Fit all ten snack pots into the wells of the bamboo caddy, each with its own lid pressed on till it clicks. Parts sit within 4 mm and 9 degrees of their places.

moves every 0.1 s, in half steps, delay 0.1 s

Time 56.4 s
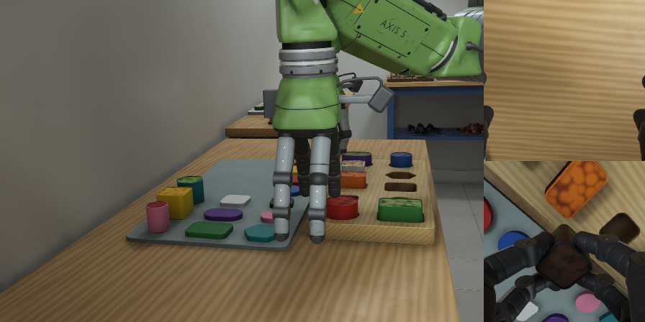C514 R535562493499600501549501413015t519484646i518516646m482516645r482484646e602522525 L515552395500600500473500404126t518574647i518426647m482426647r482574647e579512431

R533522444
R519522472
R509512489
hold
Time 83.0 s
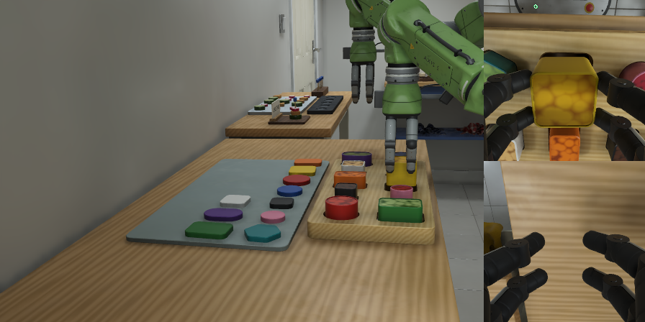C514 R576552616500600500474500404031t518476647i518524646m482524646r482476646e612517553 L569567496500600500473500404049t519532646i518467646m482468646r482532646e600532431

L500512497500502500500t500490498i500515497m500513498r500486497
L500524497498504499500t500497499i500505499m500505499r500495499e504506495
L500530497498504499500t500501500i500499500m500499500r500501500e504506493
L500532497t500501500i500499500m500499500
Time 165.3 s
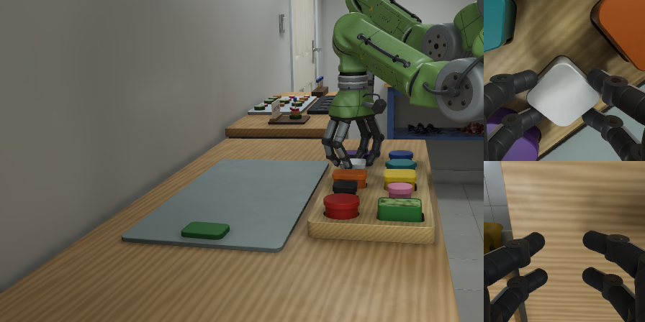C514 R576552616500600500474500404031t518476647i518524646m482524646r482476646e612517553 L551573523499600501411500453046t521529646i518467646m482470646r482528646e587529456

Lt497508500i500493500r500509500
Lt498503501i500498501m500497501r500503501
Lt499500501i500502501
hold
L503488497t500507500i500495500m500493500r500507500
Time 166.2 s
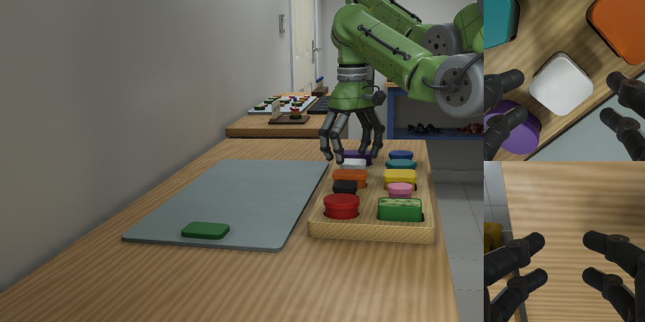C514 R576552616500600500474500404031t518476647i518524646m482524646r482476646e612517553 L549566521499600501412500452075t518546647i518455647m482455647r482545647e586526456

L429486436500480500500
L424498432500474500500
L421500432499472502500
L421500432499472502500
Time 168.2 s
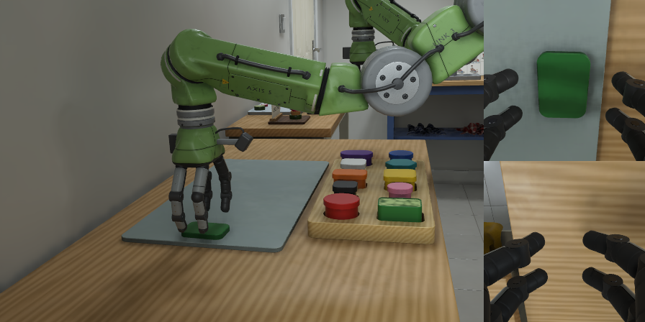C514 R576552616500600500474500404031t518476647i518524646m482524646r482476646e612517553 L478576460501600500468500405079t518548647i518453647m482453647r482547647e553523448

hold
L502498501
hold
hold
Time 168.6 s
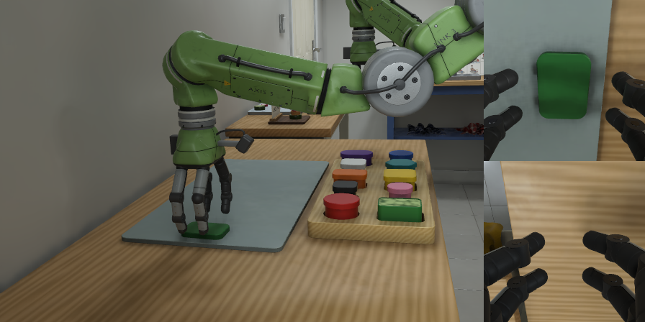C514 R576552616500600500474500404031t518476647i518524646m482524646r482476646e612517553 L478577461500600500468500405079t518548647i518453647m482453647r482547647e553524448

hold
L503498500
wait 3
L500512500t500494500i500505500m500505500r500495500
L499526502t500489500i500511500m500511500r500490500
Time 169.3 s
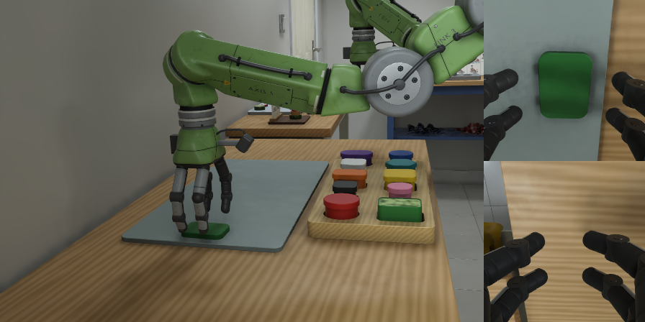C514 R576552616500600500474500404031t518476647i518524646m482524646r482476646e612517553 L478577461500600500468500405079t518548647i518453647m482453647r482547647e553524448

L500526500t500488500i500512500m500511500r500489500
L501518498t500489500i500512500m500512500r500489500
L501510498t500488500i500512500m500512500r500488500
Lt500488500i500512500m500512500r500488500e504488501
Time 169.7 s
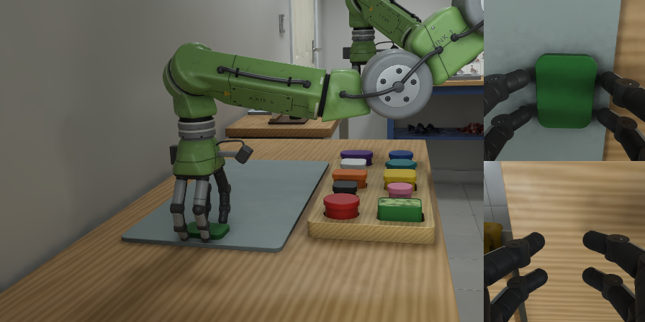C514 R576552616500600500474500404031t518476647i518524646m482524646r482476646e612517553 L477581461500600500468500405050t518532647i518467647m482466647r482535647e553524448

L504506498500500500500t500499500i500501500m500507500r500492500
Lt500496499i500506499m500504499r500498499
Lt500495498i500507498m500506498r500497498
L505502497i500508498
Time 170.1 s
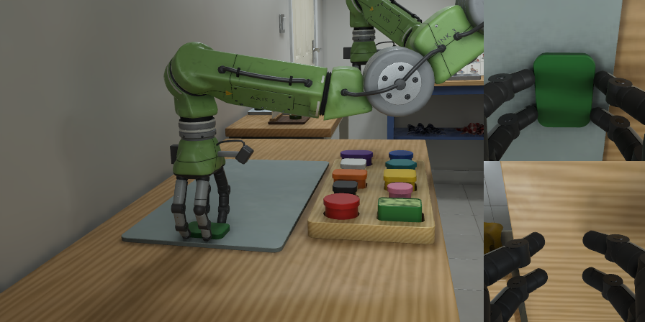C514 R576552616500600500474500404031t518476647i518524646m482524646r482476646e612517553 L477581461500600500468500405048t518531647i518467647m482468647r482532647e553524448

L511484496r500496499
L521464497i500507499m500505499
L548452496
L576450494500498500500
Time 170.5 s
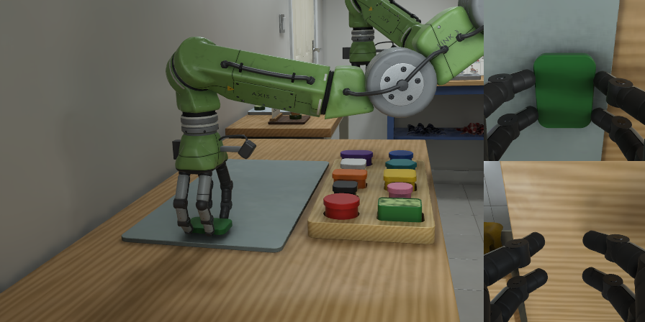C514 R576552616500600500474500404031t518476647i518524646m482524646r482476646e612517553 L480576461500600500468500405048t518531647i518468646m482469647r482533646e558524447

L593460493
L597472494498498499500
L600482494500496497500
L602490495
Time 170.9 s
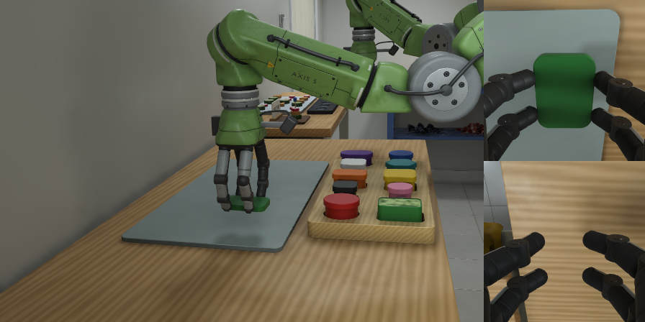C514 R576552616500600500474500404031t518476647i518524646m482524646r482476646e612517553 L500569460499600500469499405048t518531647i518468647m482469647r482533646e576527445

L603494494500498497500
L603496494500498497500
L604498492500496497500
Re500502500 L604500492e596486474
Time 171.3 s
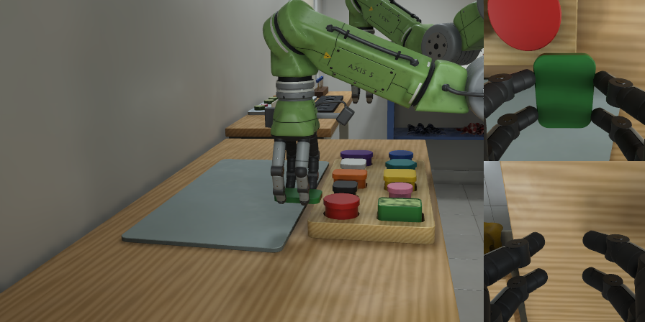C514 R576552616500600500474500404031t518476647i518524646m482524646r482476646e612517553 L525567459499600500472500404048t518531647i518468647m482469647r482533646e596528440

L604500492500498500500e597486470
L603502494500498500500e594488465
L597504494500498497500
L585500494500498497500
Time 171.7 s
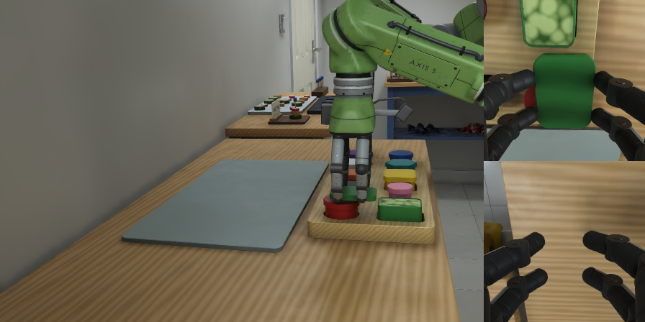C514 R576552616500600500474500404031t518476647i518524646m482524646r482476646e612518554 L544567458499600500473500404048t518531647i518468647m482469647r482533646e617525433

L562502495
L539502497
L518502497
hold
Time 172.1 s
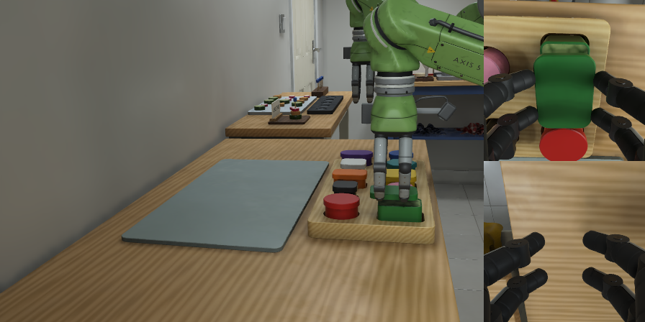C514 R576552616500600500474500404031t518476647i518524646m482524646r482476646e612518554 L556567457500600500474500404048t518531647i518468647m482469647r482533646e625523428

hold
L500500500
hold
L505502497501502498500
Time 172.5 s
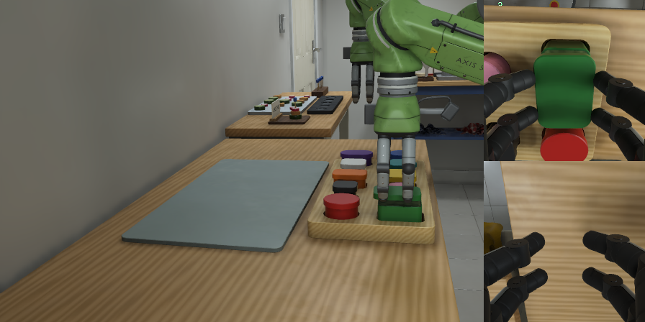C514 R576552616500600500474500404031t518476647i518524646m482524646r482476646e612518554 L556567457500600500474500404048t518531647i518468647m482469647r482533646e625523428

L508506497500504497500
L505514497498504499500
L501520498
L501520498
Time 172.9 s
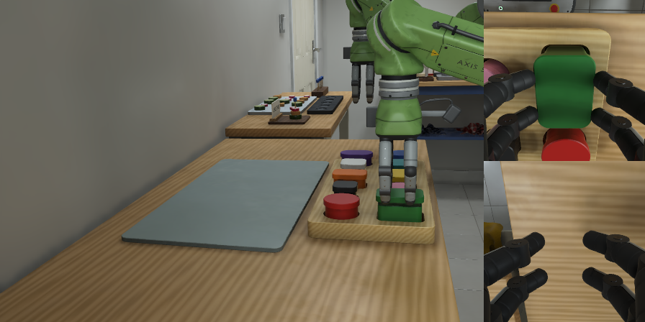C514 R576552616500600500474500404031t518476647i518524646m482524646r482476646e612518554 L557570457501600499471500404048t518531647i518468647m482469647r482533646e625524428

L501516498
L501510498
hold
hold
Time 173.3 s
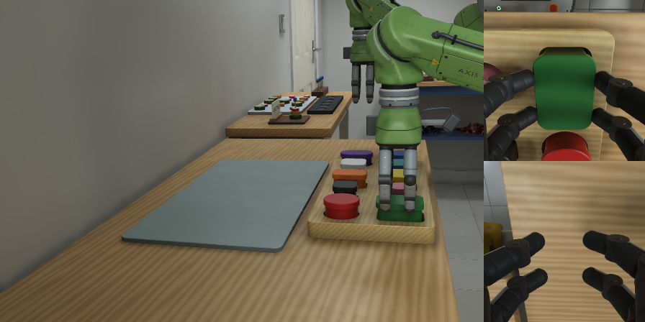C514 R576552616500600500474500404031t518476647i518524646m482524646r482476646e612518554 L557572457501600499471500404048t518531647i518468646m482469646r482533646e626524427

L500508497t500491498i500512498m500509498r500491499
Lt500479493i500528491m500525492r500475493
L501512498t500468487i500544480m500541482r500458483
L501518498t500463483i500550474m500547476r500453477
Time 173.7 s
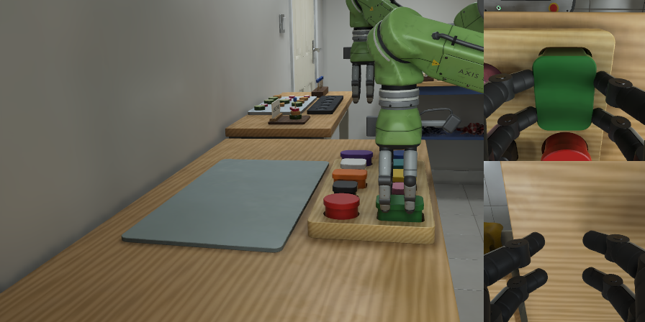C514 R576552616500600500474500404031t518476647i518524646m482524646r482476646e612518554 L557573457501600499471500404045t518530646i518469646m482470645r482531646e626525427

L501522498i500549475m500547477
L501526498t500464484m500547477r500453477
Li500548476
L501520498
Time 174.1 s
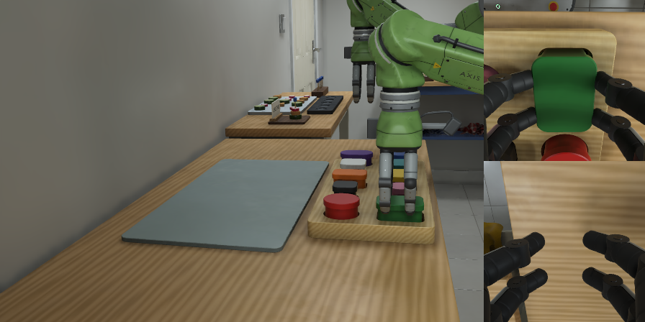C514 R577552616499600500474500404031t518476647i518524646m482524646r482476646e612518554 L557573457500600500471500404044t519530645i518469645m482470645r482531645e626525427

L500506497
L500492497
L496482499498500490500
L493474502496500486500
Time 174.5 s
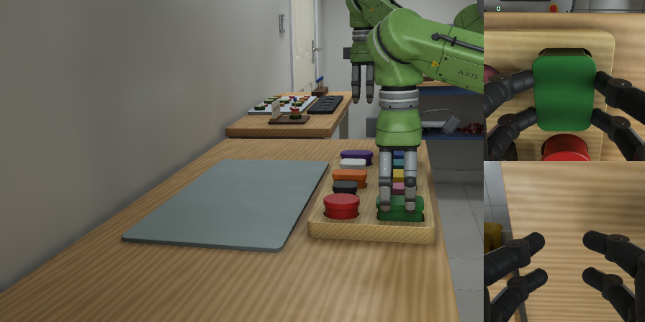C514 R576552616500600500474500404031t518476647i518524646m482524646r482476646e612518554 L557571457504600499471500404044t519529646i518469645m482470645r482531645e624524428

L496480502498500490500
hold
hold
hold
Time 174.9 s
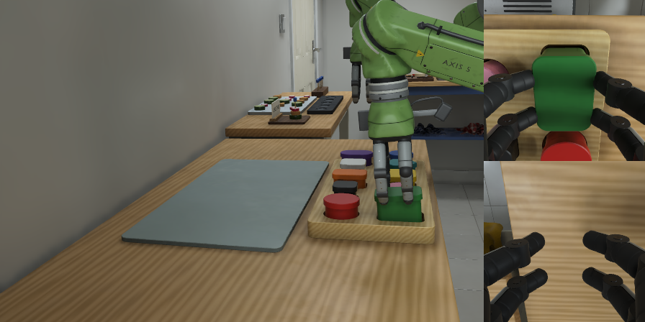C514 R576552616500600500474500404031t518476647i518524646m482524646r482476646e612518554 L556569457508600498471500404044t519529646i518469645m482470645r482531645e621523430

hold
hold
L500500497
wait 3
L505506497502500507500t500481494i500527492m500526492r500474492
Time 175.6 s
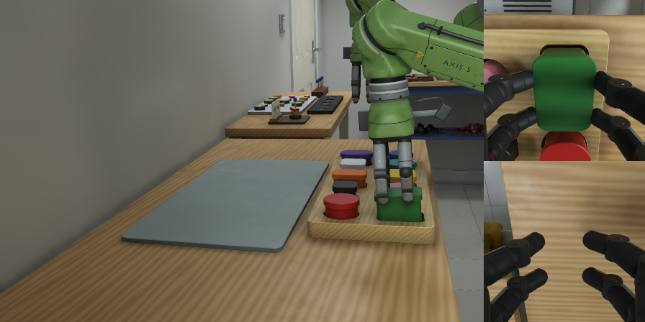C514 R576552616500600500474500404031t518476647i518524646m482524646r482476646e612518554 L556569457508600498471500404044t519529646i518469645m482470645r482531645e621523430

L510512495504500514500t500499500i500501500m500501500r500499500
L508514497504500511500t500501500i500499500m500499500r500501500
L504514498t500502500i500499500m500499500r500501500
L501510498t500502500i500499500m500499500r500501500
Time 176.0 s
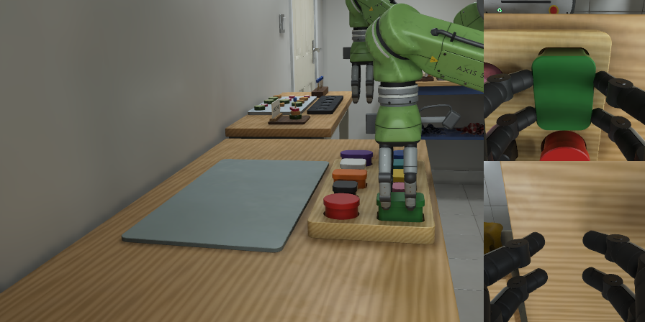C514 R576552616500600500474500404031t518476647i518524646m482524646r482476646e612518554 L557572457501600500471500404049t519532646i518466646m482467646r482533646e626525428

Lt500502500i500499500m500499500r500502500
L500502500t500505500i500496500m500496500r500505500
Lm500495500
Lt500503501m500496501r500503501
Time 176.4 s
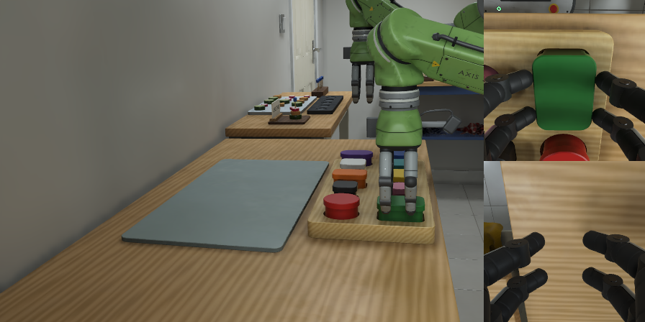C514 R576552616500600500474500404031t518476647i518524646m482524646r482476646e612518554 L557573457501600500471500404057t519536646i518464646m482464646r482536646e626525428

hold
L501496498t500503501i500497501m500497501r500503501
L501480498t500509500i500492500m500492500r500508500
L501460498t500514500i500486500m500487500r500513500
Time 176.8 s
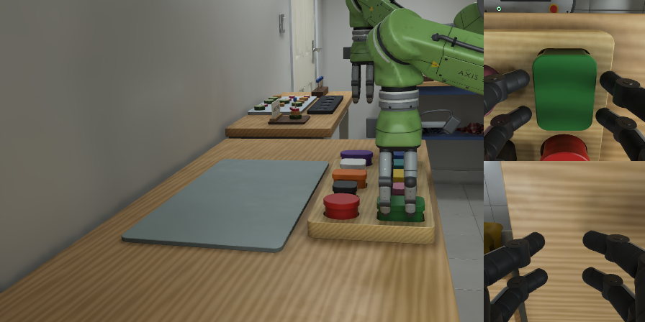C514 R576552616500600500474500404031t518476647i518524646m482524646r482476646e612518554 L557572457502600500471500404061t519539647i518461647m482461647r482539647e626525428

L493436496t500517500i500483500m500483500r500517500
L480420496t500518500i500481500m500482500r500518500
L454426492m500487500r500514500
L432440487
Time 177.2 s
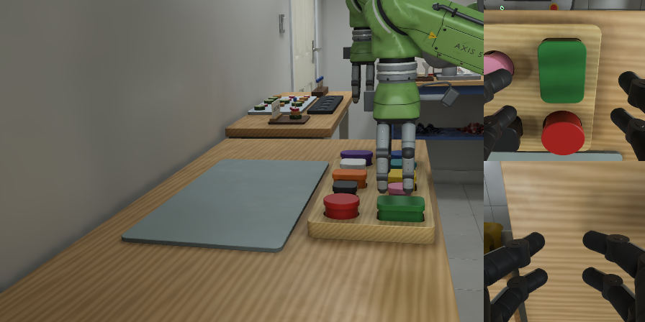C514 R576552616500600500474500404031t518476647i518524646m482524646r482476646e612518554 L554558456501600500471500404101t519559647i518442647m482442647r482558647e620518432

L424454484
L425464486
L444476489
L467484493
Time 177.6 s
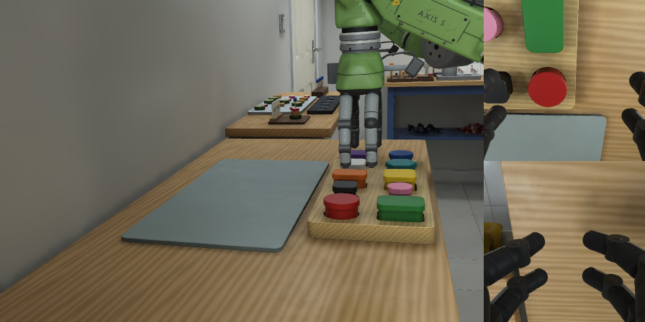C514 R576552616500600500474500404031t518476647i518524646m482524646r482476646e612518554 L538549453502600500471500404110t519563647i518437647m482438647r482563647e607512438

L485492495
L497496497
hold
hold
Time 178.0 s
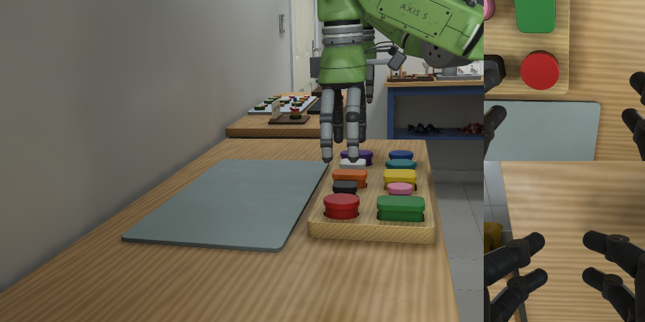C514 R576552616500600500474500404031t518476647i518524646m482524646r482476646e612518554 L535547453502600500471500404110t519563647i518437647m482438647r482563647e605511439

hold
hold
hold
hold
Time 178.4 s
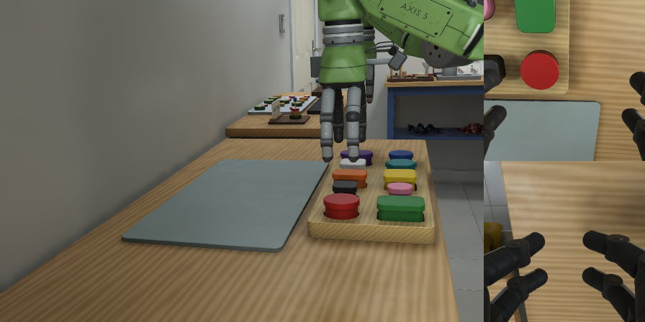C514 R576552616500600500474500404031t518476647i518524646m482524646r482476646e612518554 L535547453502600500471500404110t519563647i518437647m482438647r482563647e605511439

hold
hold
hold
hold
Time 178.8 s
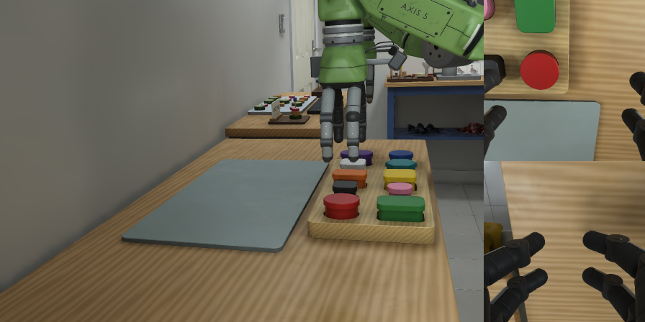C514 R576552616500600500474500404031t518476647i518524646m482524646r482476646e612518554 L535547453501600500471500404110t519563647i518437647m482438647r482563647e605511439

done
